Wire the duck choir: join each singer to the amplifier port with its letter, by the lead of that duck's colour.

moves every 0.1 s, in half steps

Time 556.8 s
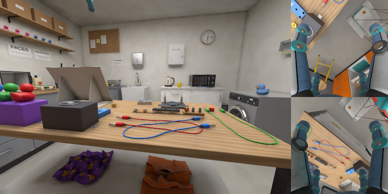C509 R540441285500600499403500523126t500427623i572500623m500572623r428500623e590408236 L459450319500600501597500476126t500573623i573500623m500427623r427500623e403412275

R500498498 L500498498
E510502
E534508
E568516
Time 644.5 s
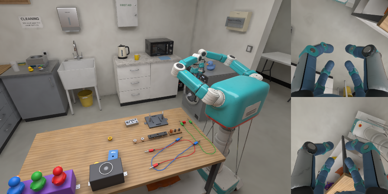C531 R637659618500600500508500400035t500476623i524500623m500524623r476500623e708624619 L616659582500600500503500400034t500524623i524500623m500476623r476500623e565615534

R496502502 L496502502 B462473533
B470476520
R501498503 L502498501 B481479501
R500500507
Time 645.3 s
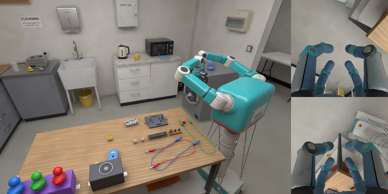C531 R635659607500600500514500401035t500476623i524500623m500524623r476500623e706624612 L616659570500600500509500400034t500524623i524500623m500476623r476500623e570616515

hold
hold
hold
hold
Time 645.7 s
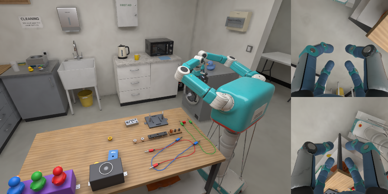C531 R635659608500600500514500401035t500476623i524500623m500524623r476500623e706624612 L616659570500600500509500400034t500524623i524500623m500476623r476500623e570616515

hold
B496500503
B484500513
B470499524
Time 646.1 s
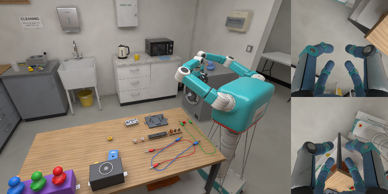C531 R631661605500600499519499402035t500476623i524500623m500524623r476500623e704624611 L614660566500600499514499401034t500524623i524500623m500476623r476500623e571616511

B466501521
B475504505
B487505505
B490505513
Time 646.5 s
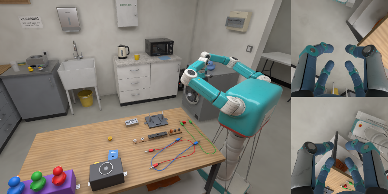C531 R636660596500600500520500402035t500476623i524500623m500524623r476500623e706624604 L620660557500600500516500401034t500524623i524500623m500476623r476500623e577615499

B485504527
R507490485 L508490486 B477504542
B470504555
L504496493 B464505570
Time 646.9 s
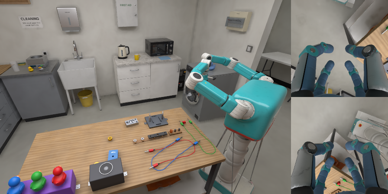C531 R636659581500600500529500404035t500476623i524500623m500524623r476500623e705623598 L623659541500600500524500403034t500524623i524500623m500476623r476500623e583615483

R493502505 B459504586
R493502502 L493502502 B456503599
B455504601
R505494496 B455507598
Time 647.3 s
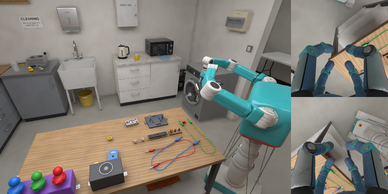C531 R631659555500600500547500412035t500476623i524500623m500524623r476500623e696624585 L626659513500600500543500410034t500524623i524500623m500476623r476500623e599616450

L500498503 B456508597
L498498501500498500500 B460510595
B465511587
B471513576
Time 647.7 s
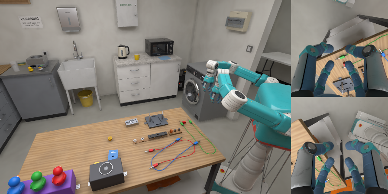C531 R631659531500600500562500422035t500476623i524500623m500524623r476500623e690624572 L634659489500600500559500419034t500524623i524500623m500476623r476500623e619616421

B477515565
B485516553
R501498502 B494517541
L498498501 B502519531
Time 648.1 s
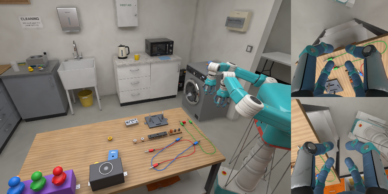C531 R627659518500600500571500430035t500476623i524500623m500524623r476500623e683624565 L635659476500600500568500427034t500524623i524500623m500476623r476500623e631616406

R496500501 L496500501 B509520522
L499500502500502500500 B515521518
B521522520
B526523531
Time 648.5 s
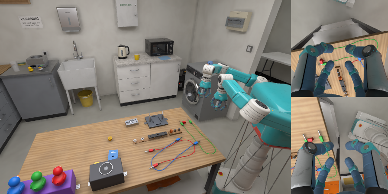C531 R613659507500600500580500440035t500476623i524500623m500524623r476500623e663624560 L626659467500600500577500436034t500524623i524500623m500476623r476500623e632616396

B530524540
B534526548
B537528552
L498498498 B538530554
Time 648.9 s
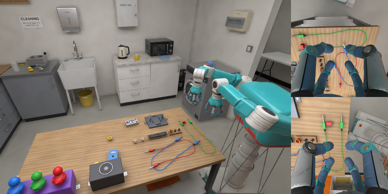C531 R589659485500600500590500457035t500476623i524500623m500524623r476500623e629624549 L611659449500600500588500453034t500524623i524500623m500476623r476500623e631616382

B537532553
R502498498 B536534550
B533536544
B529538537
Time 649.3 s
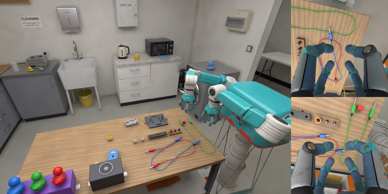C531 R570660459500600500597500477035t500476623i524500623m500524623r476500623e595624529 L599659428500600500596500473034t500524623i524500623m500476623r476500623e633616367

B524540528
B519542517
B513544506
R505494504 B506545493
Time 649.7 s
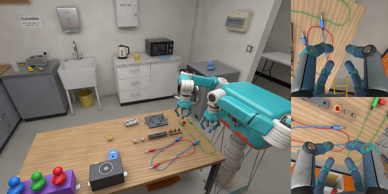C531 R562660445500600500599500488035t500476623i524500623m500524623r476500623e578624515 L593660417500600500599500483034t500524623i524500623m500476623r476500623e635616358

hold
R504494506
L502496507
hold
